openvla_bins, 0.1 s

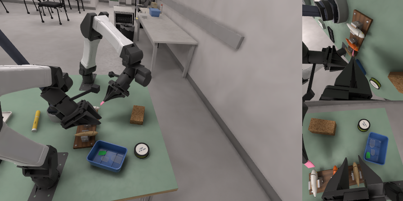R -207 75 584, 49 69 53, 22 49 -84, 32. L -209 -4 676, -58 81 -8, 63 50 60, 0. Camera 567, 11 -76 -64

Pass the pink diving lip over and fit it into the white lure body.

128 128 128 128 128 128 108 123 126 136 130 127 131 0
